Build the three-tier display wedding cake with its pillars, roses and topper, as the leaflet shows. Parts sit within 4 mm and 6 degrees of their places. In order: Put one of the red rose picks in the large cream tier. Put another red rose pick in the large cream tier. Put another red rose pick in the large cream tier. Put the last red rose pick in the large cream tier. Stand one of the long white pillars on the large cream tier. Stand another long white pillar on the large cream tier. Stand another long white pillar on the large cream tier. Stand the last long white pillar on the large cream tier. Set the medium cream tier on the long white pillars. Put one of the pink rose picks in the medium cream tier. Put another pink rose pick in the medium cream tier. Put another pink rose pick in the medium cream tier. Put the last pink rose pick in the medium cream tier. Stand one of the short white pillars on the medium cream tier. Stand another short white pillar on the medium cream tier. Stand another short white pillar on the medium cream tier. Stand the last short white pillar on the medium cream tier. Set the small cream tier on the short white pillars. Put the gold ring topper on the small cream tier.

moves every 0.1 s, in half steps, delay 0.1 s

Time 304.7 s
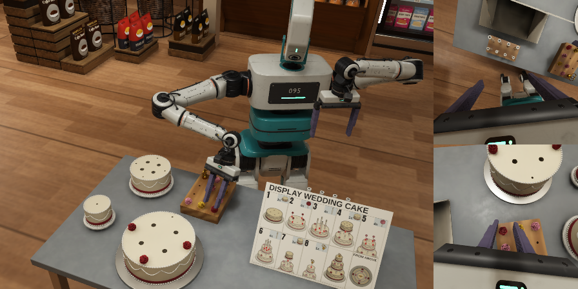C536 R503775531474591466420500561042e454699586 L611708557500600500401500489128e679654584

R508504506
hold
hold
R499504498
R499510498
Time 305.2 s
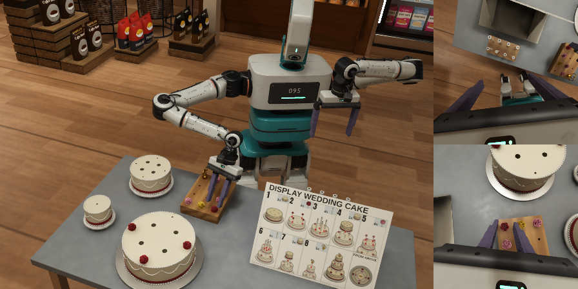C536 R505776533475591466420500560042e455699585 L611708557500600500401500489128e679654584

R499522498
R499532498
R500532500
R500528500
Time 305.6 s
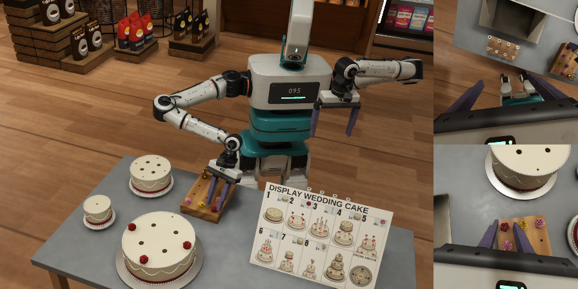C536 R505781532475591466420500560042e455701584 L611708557500600500401500489128e679654584

R500516500
hold
hold
R500500500500502500480
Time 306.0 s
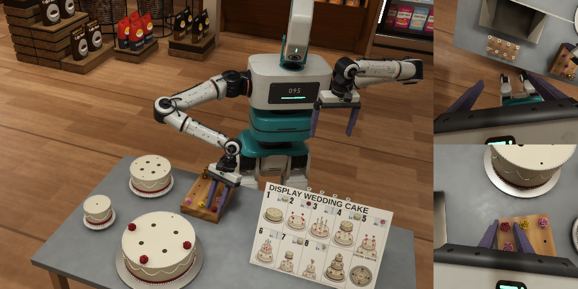C536 R505785533475591466420500560042e456703584 L611708557500600500401500489128e679654584

hold
R500500500500500500500
hold
hold
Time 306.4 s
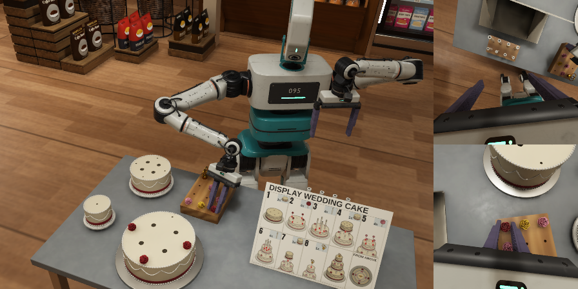C536 R505785533475591467420500560027e456703584 L611708557500600500401500489128e679654584

hold
R500500500500500500493
R500500500500500500504
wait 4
R500480500
R499458498
R493434496
R482422489e483466520
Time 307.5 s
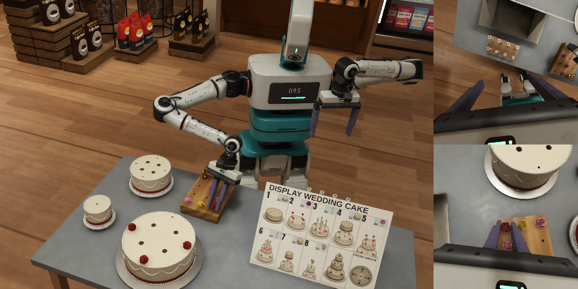C536 R505780532475591466420500560027e455701585 L611708557500600500401500489128e679654584

R458434471
R433456455
R421468450500498500500
R420468448
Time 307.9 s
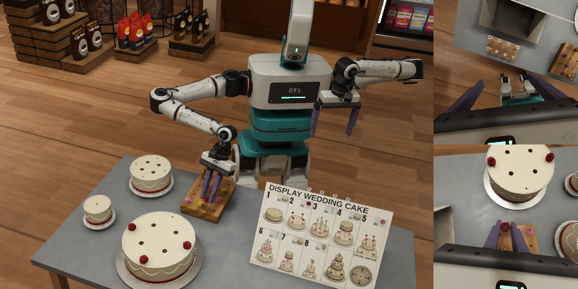C536 R496766527475591467420500560027e451696591 L611708557500600500401500489128e679654584

R420468446
R420470446
R422472448
R426480455498498501500
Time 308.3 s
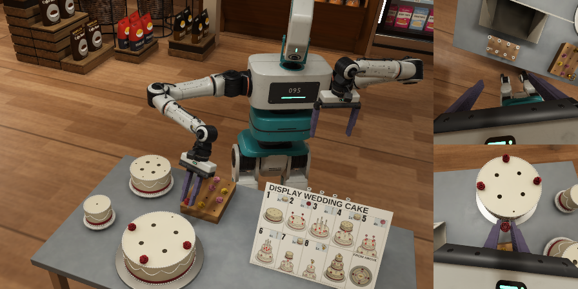C536 R478759515476591467419500559027e448694597 L611708557500600500401500489128e679654584

R451502468
R477522486
R494520495
R499506498
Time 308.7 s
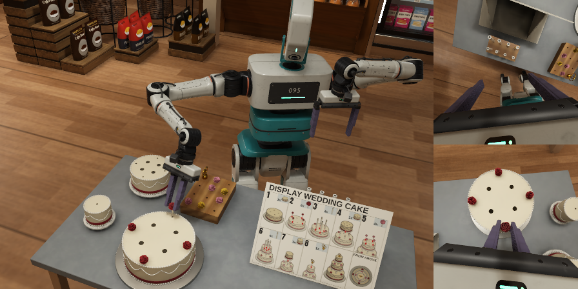C536 R466759509476591466419500559027e448694598 L611708557500600500401500489128e679654584

hold
R500500500
hold
R501506502
R501510502501502502500
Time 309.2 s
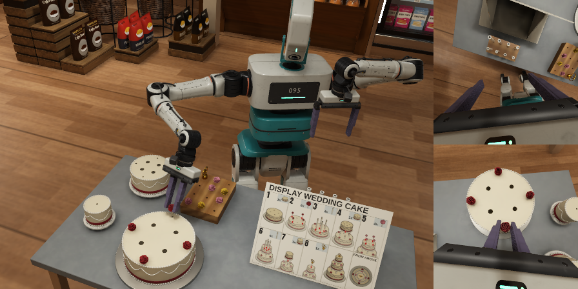C536 R466760508476591466419501559027e448694598 L611708557500600500401500489128e679654584

R499518502
R501524502
R500526500
R500526500
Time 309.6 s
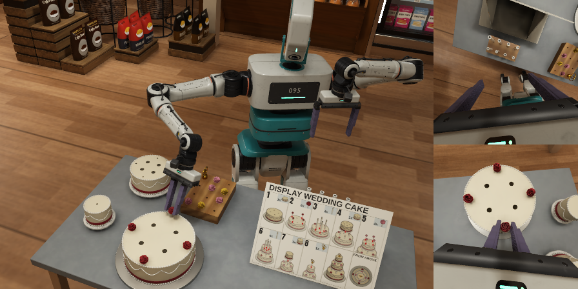C536 R466764509475591466419500559027e448695598 L611708557500600500401500489128e679654584

R500526500
R500522500
R500514500
hold
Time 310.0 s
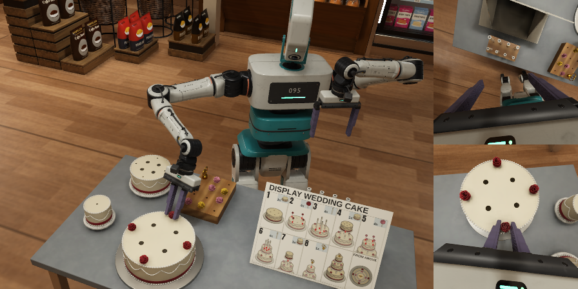C536 R466770509475591466419500559027e449696597 L611708557500600500401500489128e679654584

hold
R500500500500500500515
hold
hold
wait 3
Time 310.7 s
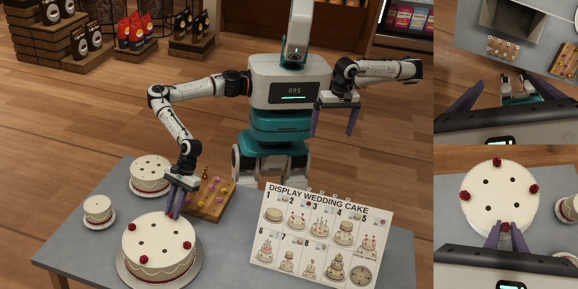C536 R466770509475591466419500559028e449696597 L611708557500600500401500489128e679654584

hold
hold
R500490500 L510500507
R500470500 L527500519
R507444504500498500500 L549500533
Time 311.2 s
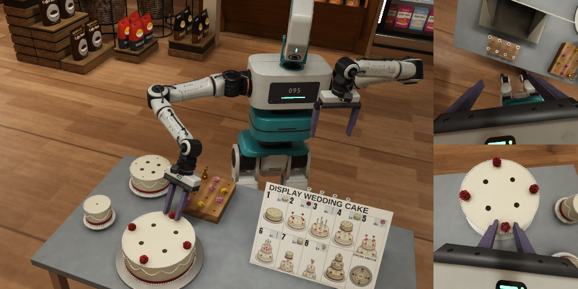C536 R466769509475591466419500559042e449696597 L612708557500600500401500489128e680654584

R520424511e495482506 L571500550
R544430521500494500488e498484501 L584500559
R572458533500492500500e501492496 L586500560
R588482543502490499500e505498488 L575500551
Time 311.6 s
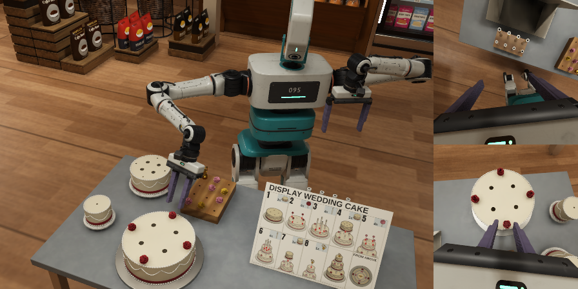C536 R471755511476591465418500557042e448693598 L626708567500600500401500489128e694657594

R592492544502488499500e507496481 L555500538
R594496543502488499500e514496475 L532500524
R595496545500488500500e518494468 L514500511
R594496543502488499500 L502500501
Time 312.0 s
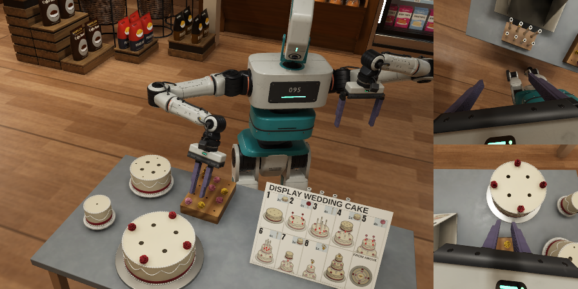C536 R492752520479590463413500550030e450692595 L639708575499600500401499489128e704663606

R595494541502488499500
R598496536502488499500
R599496531501488498500
R600496527501488498500e557488431
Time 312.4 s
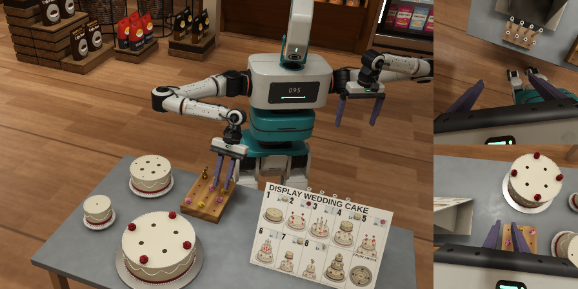C536 R513751529482590462409499542030e456692583 L639708575500600500401500489128e704663606

R601498525500488500500
R603496518500488500500
R604496513502488499500
R602498508502488499500
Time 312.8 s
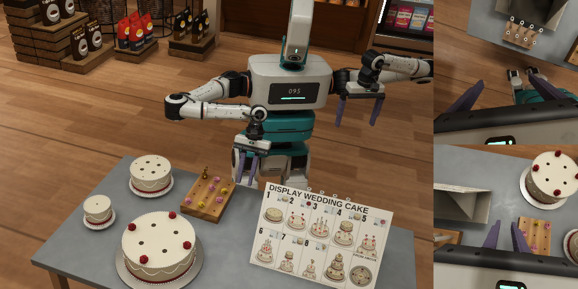C536 R536750534486590460406500534030e471690566 L639708575500600500401500489128e704663605

R605500503499488498500e591490448
R606500498499488498500
R605500494499488498500
R604500492499486498500
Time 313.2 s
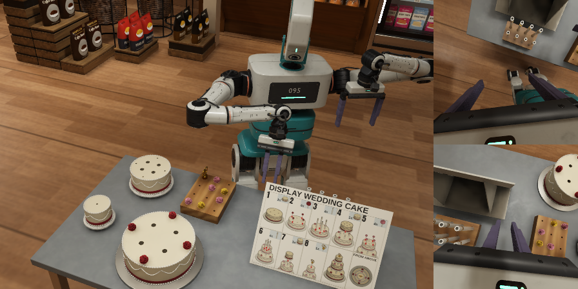C536 R559749534489591459403500525030e492688554 L639708575500600500401500489128e704663605

R604500492499486498500
R602500493499488498500
R602502493499488498500e588498493
R581512493499490498500e570500498
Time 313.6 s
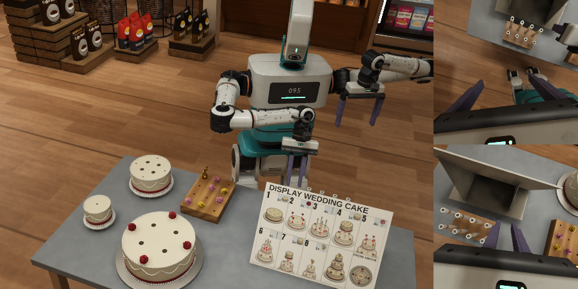C536 R582750532493591459401500516030e513689548 L639708575500600500401500489128e704663605

R543528496499494498500
R514530498
R504514499
hold
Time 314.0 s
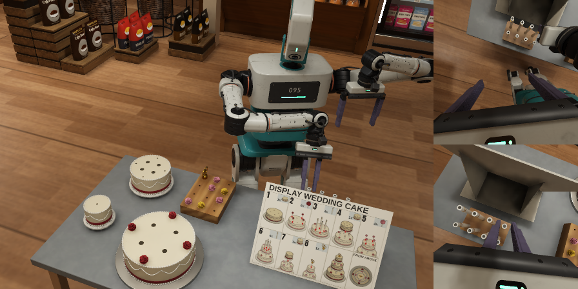C536 R594754531495591458401500512030e523690548 L639708575500600500401500489128e704663606

hold
hold
hold
R499506498
R499514498501498502500
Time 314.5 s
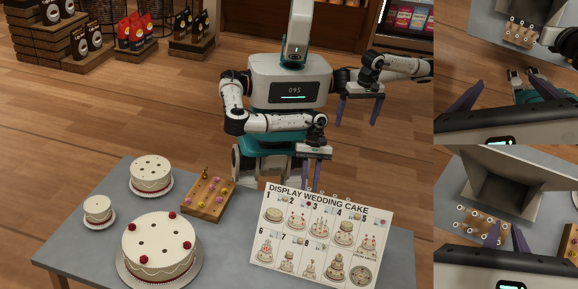C536 R594754531496591458401501511030e522691548 L639708575500600500401500489128e704663606

R499526498
R501534498
R500536500
R500532500
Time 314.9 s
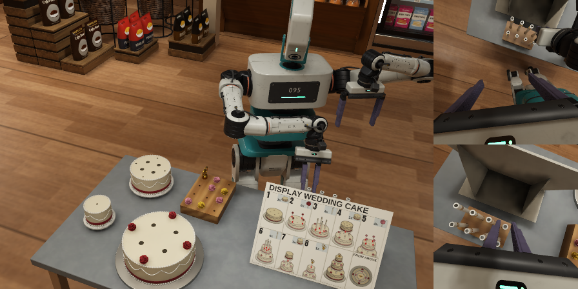C536 R594760530495591459401500510030e523694548 L639708575500600500401500489128e704663606

R500520500
hold
hold
R500500500500500500478
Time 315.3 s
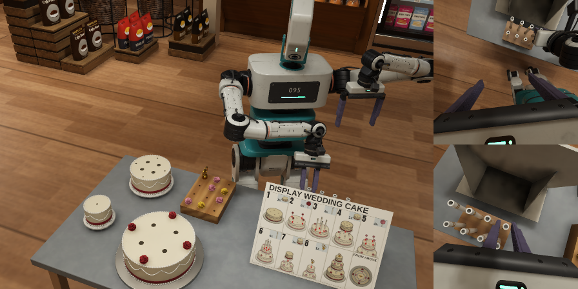C536 R594764530495591459401500511030e523696548 L639708575500600500401500489128e704663606

hold
hold
hold
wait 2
R500478500
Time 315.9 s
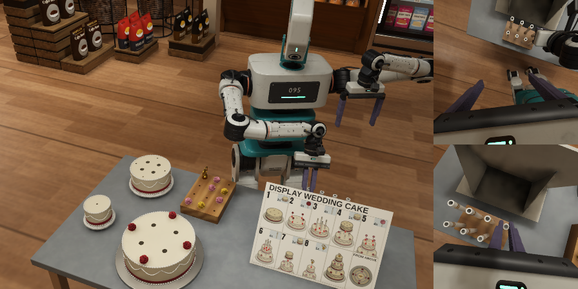C536 R594764530495591458401500511015e523696548 L639708575500600500401500489128e704663606

R498454501
R490430501e485456500
R473418502
R443434504
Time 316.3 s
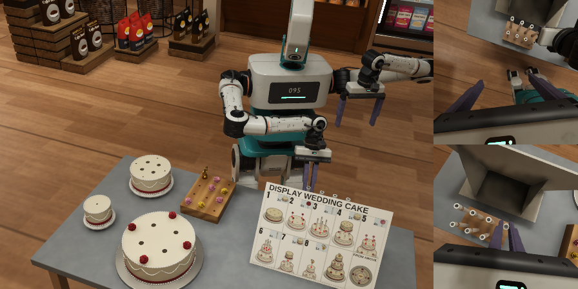C536 R593755530496591458401500510015e521691548 L639708575500600500401500489128e704663606

R412458507
R398474509
R396478508
R398478507e400488529
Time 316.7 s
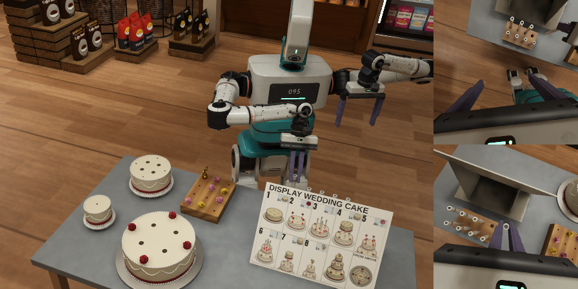C536 R576744532496591458401501510015e504686550 L639708575500600500401500489128e704664606

R398478507e399488538
R397478503e399494548
R396482495e400500558
R397482484
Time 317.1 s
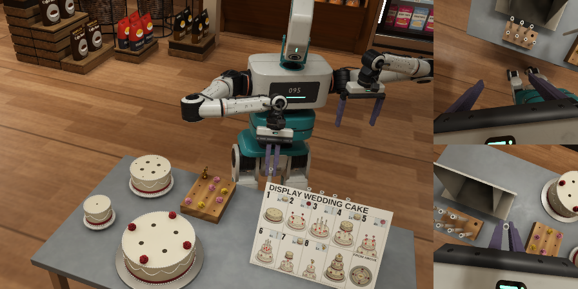C536 R553739534496591458401500510015e481684559 L639708575500600500401500489128e704663606

R399482475
R403486466
R405488459
R407490452
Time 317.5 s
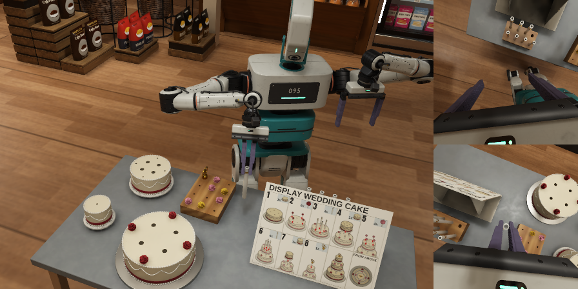C536 R531735529496591459401500510015e462686575 L639708575500600500401500489128e704663606

R411490445
R415492437
R420496432e480500531
R423498429
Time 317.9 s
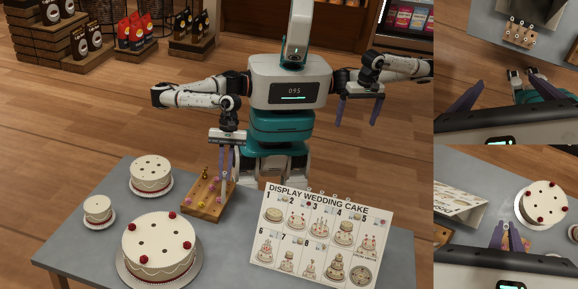C536 R511733518496591459401500510015e454689587 L639708575500600500401500489128e704663606

R426496426
R429498423
R431498420
R433500420
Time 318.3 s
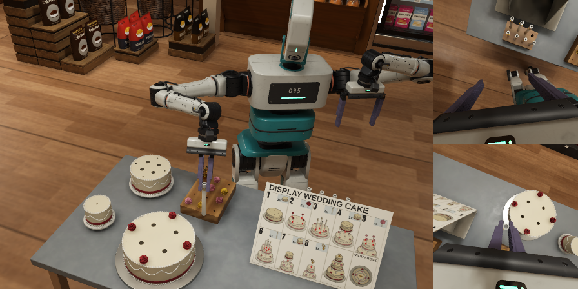C536 R494733502496591459401500510015e453689588 L639708575500600500401500489128e704663606

R433500420496500501500
R433498420
R433500420
R435502419
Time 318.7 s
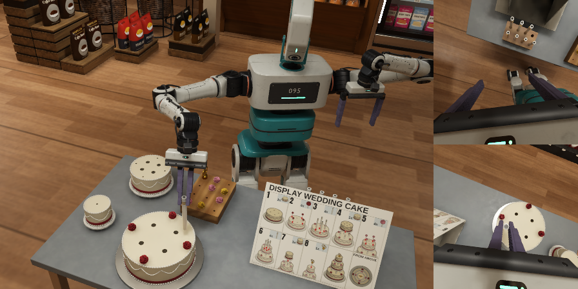C536 R478732485496591459401500510015e457689582 L639708575500600500401500489128e704663606

R439506426498502501500
R460518449e530496468
R482528474
R495520491
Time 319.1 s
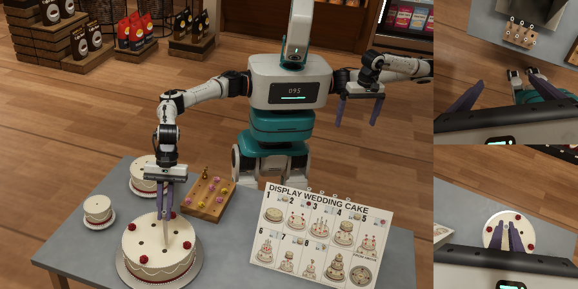C536 R464735471496591459401501511015e465689572 L639708575500600500401500489128e704663606

hold
hold
R502500499
hold
hold
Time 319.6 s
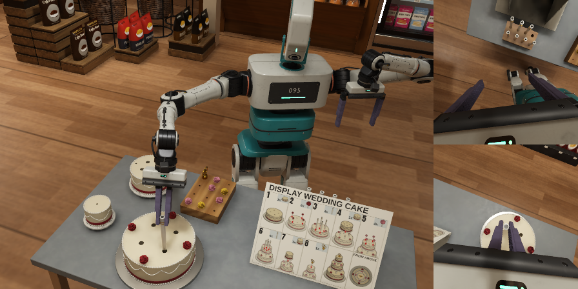C536 R464738469495591458401500511015e465689572 L639708575500600500401500489128e704663606

R502506499
R502512501501498502500
R502520501
R500526500500500500500
R500538500
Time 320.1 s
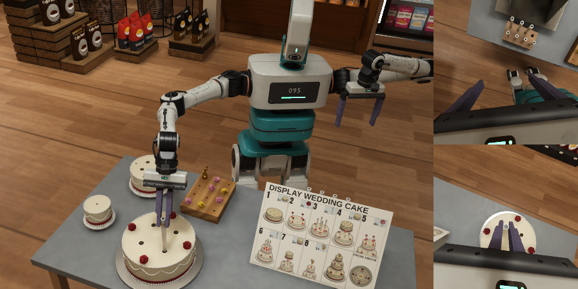C536 R464740470495591458401499510015e465690572 L639708575500600500401500489128e704663606

R500550500
R500562500
R500568500
R500560500
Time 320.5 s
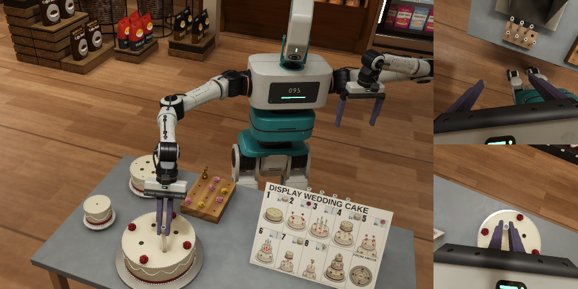C536 R464751470495591458401499510015e464695573 L639708575500600500401500489128e704663606

R500546500
R500530500
R500518500
R500508500
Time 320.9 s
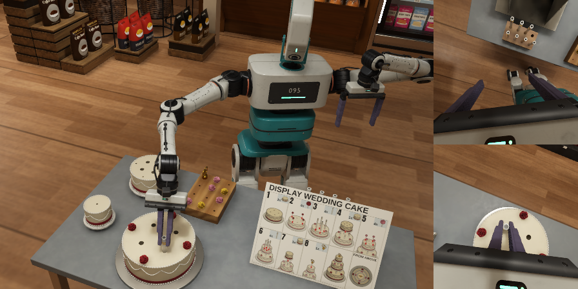C536 R464762470495591458401500510015e464699573 L639708575500600500401500489128e704663606

hold
hold
R500500500500500500515
hold
hold
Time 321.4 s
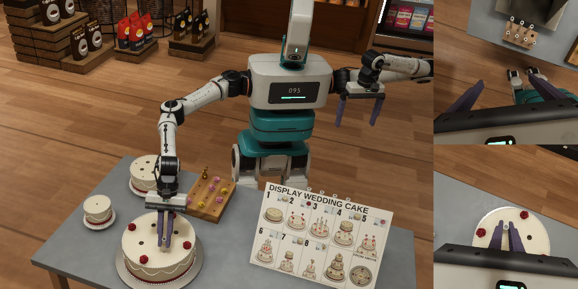C536 R464763470495591458401499510015e464699573 L639708575500600500401500489128e704663606

hold
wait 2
R500498500
R500480500
R500456500e497476503
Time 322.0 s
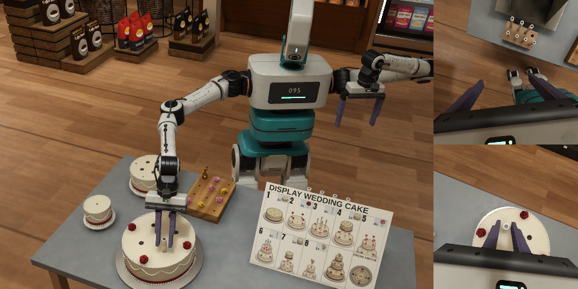C536 R464763470495591458401499510030e464699573 L639708575500600500401500489128e704663606

R503428503
R510410512
R530418531500496500500
R550440550500494500500
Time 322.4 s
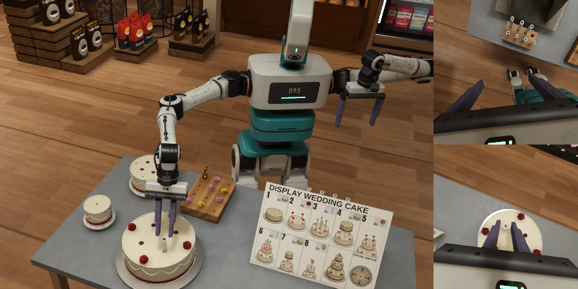C536 R465748471495591458401500510030e463693574 L639708575500600500401500489128e704663606

R563468565502492499500
R571488573502492499500
R574500576502492499500
R574504576502490499500
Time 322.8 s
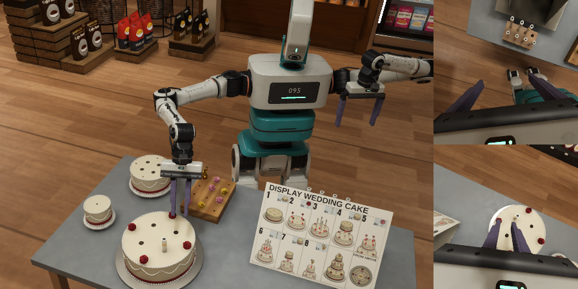C536 R478739484497590457400499505030e456691582 L639708575500600500401500489128e704663606

R574504576501490498500e482498530
R577504578501492498500e486494525
R579504577502492499500
R580502573504490499500
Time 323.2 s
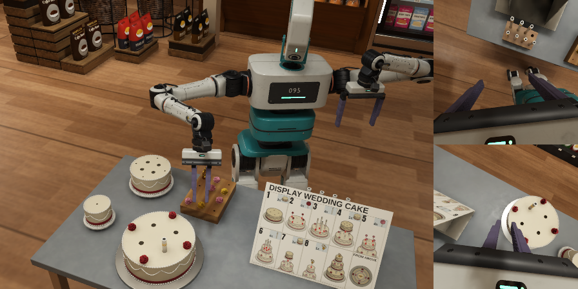C536 R495739500500590457400499499030e452691589 L639708575500600500401500489128e704663605

R581504570504490499500
R585506569501490498500
R588506564501490498500
R592506557502490499500
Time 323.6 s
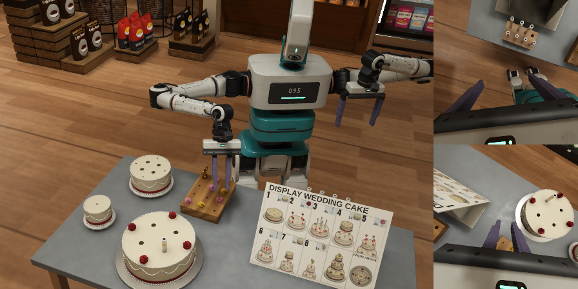C536 R513740515503590457400499492030e452691589 L639708575500600500401500489128e704663606

R594506550502488499500e535490450
R596506545502488499500e540486445
R599508538502490499500
R603510530502490499500
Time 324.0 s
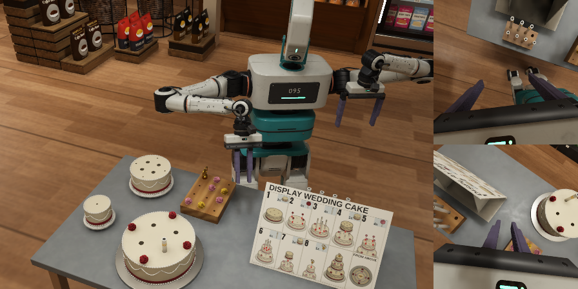C536 R534741526506591458401499484030e459689578 L639708575500600500401500489128e704663605

R605512523501488498500
R604510515499488498500
R604512505500490500500
R604514499500490500500e593496448
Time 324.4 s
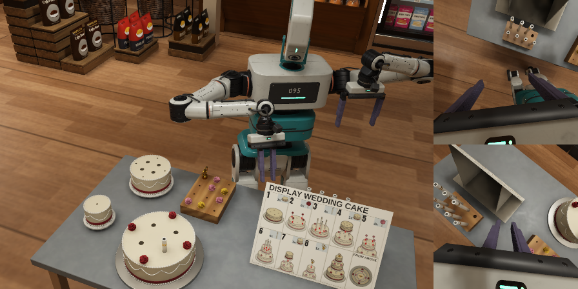C536 R557743531510591459403499476030e476689562 L639708575500600500401500489128e704663605

R605512494499488498500
R604512491499488498500
R605514490499488498500
R605514490499488498500
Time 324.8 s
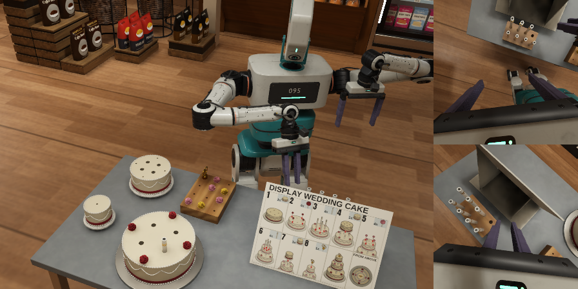C536 R580746529512591460405499469030e497689552 L639708575500600500401500489128e704663605

R603514489499490498500
R593518489499490498500e581506493
R560528493e551510497
R528532496e520518498
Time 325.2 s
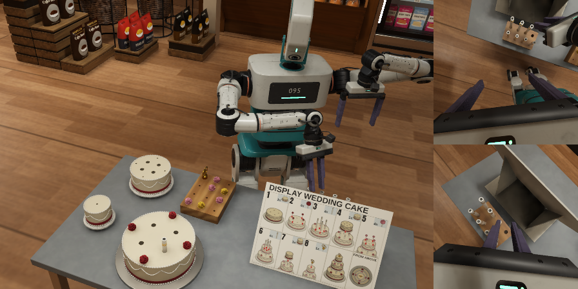C536 R602750527516591461408499461030e517691548 L639708575500600500401500489128e704663605

R508522498499498498500e502512499
hold
R499500498
hold
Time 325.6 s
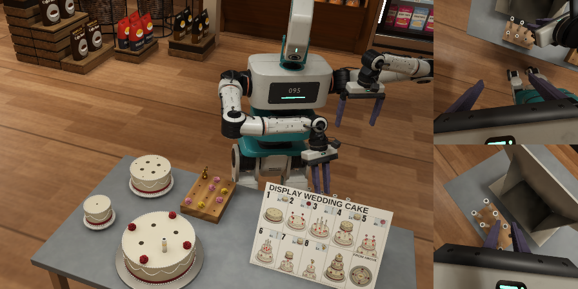C536 R606754526517591462408500460030e520693548 L639708575500600500401500489128e704663606

hold
R499506498
R499514498
R499526498
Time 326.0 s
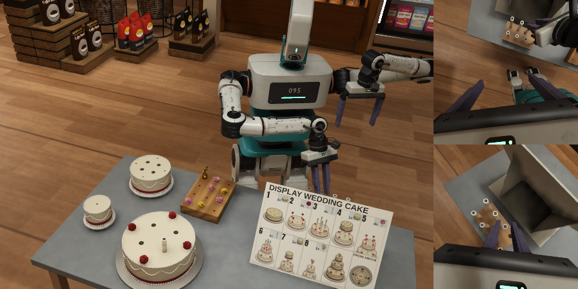C536 R606755526517591462408500460030e520694548 L639708575500600500401500489128e704663606

R500536500499500498500
R500538500
R500532500
R500518500
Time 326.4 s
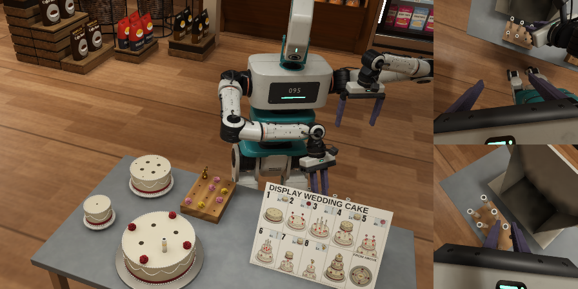C536 R606763526518591461408501460030e519698548 L639708575500600500401500489128e704663606

hold
R500500500
R500500500500500500479
hold
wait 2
